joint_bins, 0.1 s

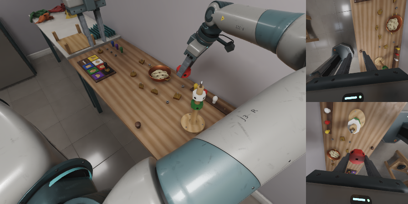R joints 113 35 -112 92 -58 63 -35, 663 -120 373, 4 38 -93, -99 12 0, 57. L joints 128 42 -104 108 121 -93 136, 521 211 497, 0 0 -100, 95 -31 0, 44. Torso joints 761. Base. Camera 113 -325 803, 56 39 -74, 52 -85 -5

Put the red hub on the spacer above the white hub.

127 134 126 128 125 126 131 94 128 128 128 128 128 128 128 88 128 128 128 128
